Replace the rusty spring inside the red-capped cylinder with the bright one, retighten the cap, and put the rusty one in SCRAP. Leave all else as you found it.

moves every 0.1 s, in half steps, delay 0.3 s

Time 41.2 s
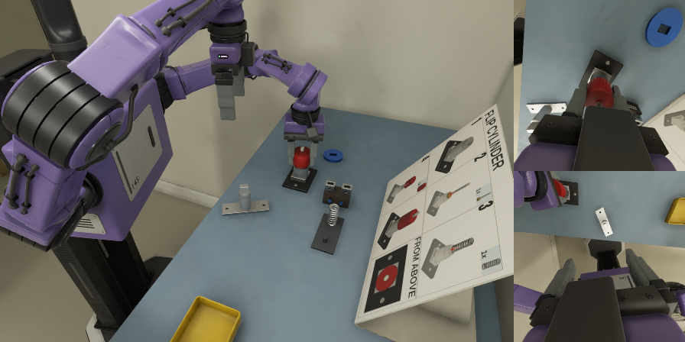C539 R481578396500600500486500401094e442543324 L521631416500600500599500487044e484588491

L500500500500366500500e491462498
L500498500500356500500
L500498500500354500500
L500498500500352500500e486454495
L500498500500352500500
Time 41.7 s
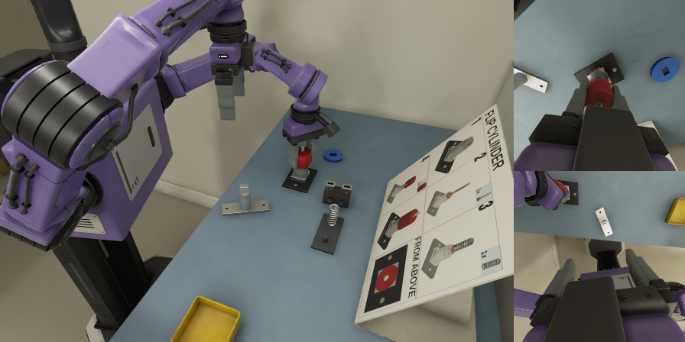C539 R481578396500600500486500401094e442543324 L521631416500600500585500552044e483582491

L500498500500352500500
L498498499500352500500e483450487
L498498499500352500500
L498498499500352500500e481454483
L498498499500352500500
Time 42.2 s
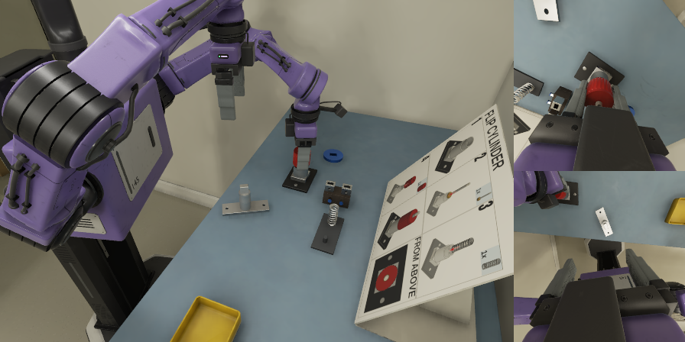C539 R481578396500600500486500401094e442543324 L521631416500600500491500600044e480572489

L498498499500350500500
L498496499500350500500e477450475
L498496499500352500500
L500496500500352500500
L500496500500352500500e469450461
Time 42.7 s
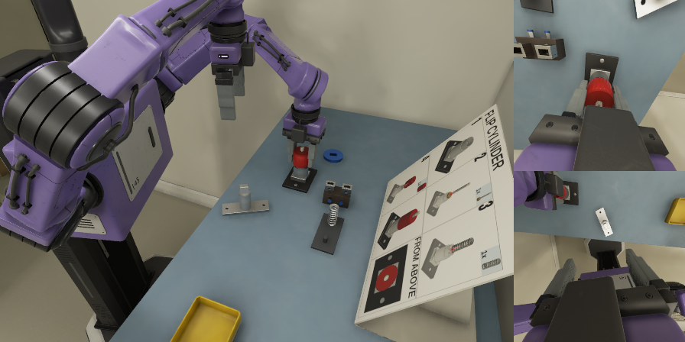C539 R481578396500600500486500401094e442543324 L521631416500600500406500535044e475561485

L500496500500352500500
L501496498500352500500e468456453
L501496498500352500500
L500496500500352500500
L500496500500352500500e464464442
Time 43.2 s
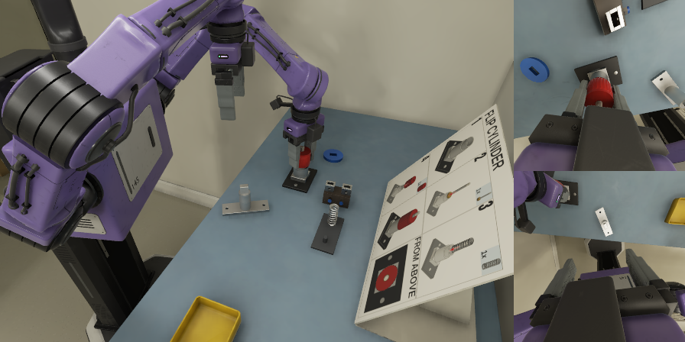C539 R481578396500600500486500401094e442543324 L521631416500600500428500431044e469550478

L500496500500352500500
L500494500500352500500
L500494500500352500500e466478433
L500494500500352500500
L500494500500354500500
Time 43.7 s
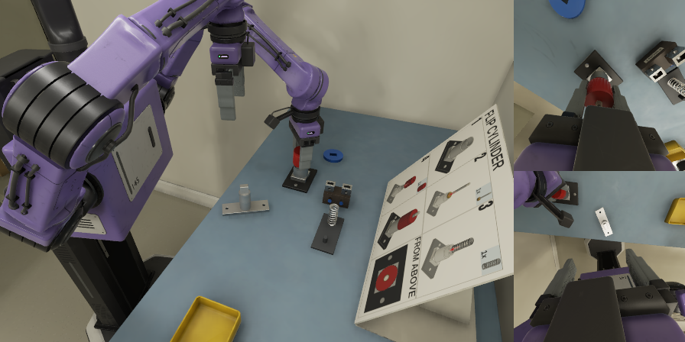C539 R481578396500600500486500401094e442543324 L521631416500600500531500405044e461542465

L500496500502364501500
L500498500500382500500
L500500500500422500500
hold
hold
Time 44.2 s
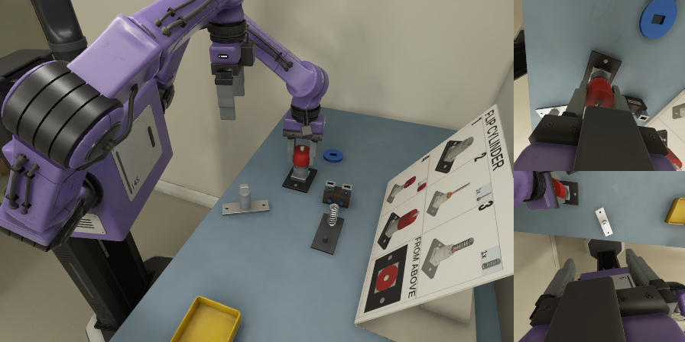C539 R480578396500600500486500401094e442543324 L521630416500600500599500483044e454538451

hold
hold
L500482500500502500500e498496509
L500462500500504500500e492492514
L500440500500508500500e487488517
L499428502500510500500e482486517
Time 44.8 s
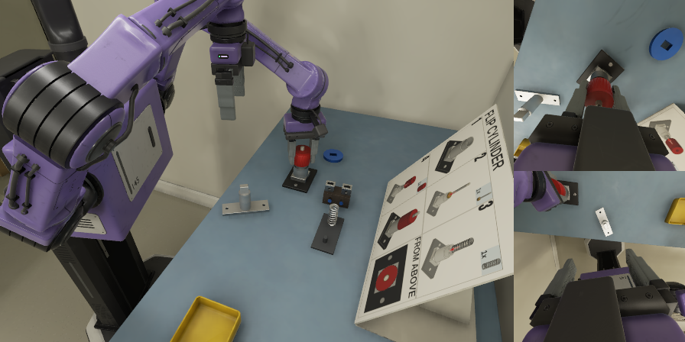C539 R481578396500600500486500401094e442543324 L521630416500600500600500508044e451538446

L498420506500512500500e481486521
L497420518500514500500e479484527
L490438553502520501500e476480547
L484458589502526501500
L477480619502530501500
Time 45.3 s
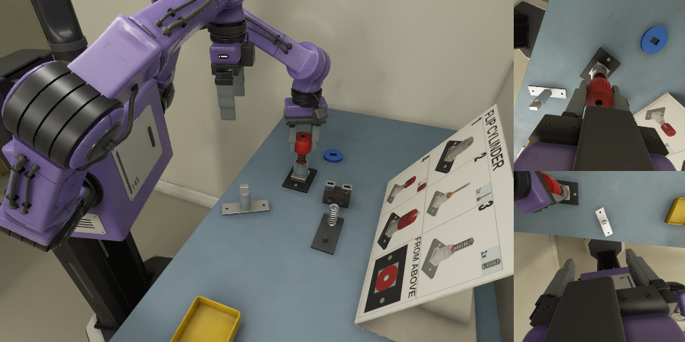C539 R481578396500600500486500401094e442543324 L521618417500600500600500502044e448535449

R500502503 L477490629500532500500
R511508506500504500500 L475496627500532500500e468492594
R523516510500510500500 L476498623502532501500e483512641
R543530520500520500500 L476498620502530501500e500548697
R560544531500528500493 L479498623502530501500e507586727
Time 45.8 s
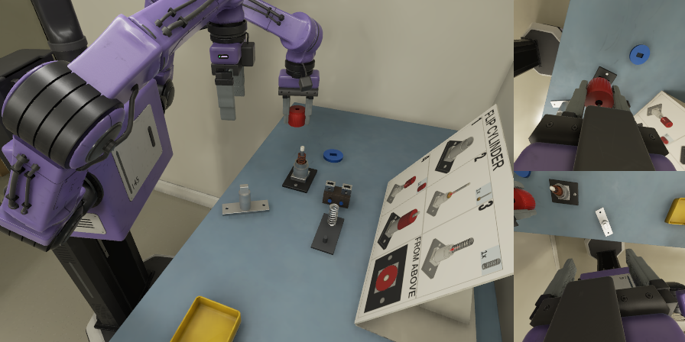C539 R481579396500600500486500401094e442543324 L518609435500600500599500483044e442531463

R575556543500540500500 L480500624500530500500e506618714
R586564546500550500490 L482500622500528500500e499632678
R591568545500562500500 L483498601502524501500e497618629
R591568545501572498485 L488498574503518500500e497592583
R593570546500584497500 L493500545e498554542
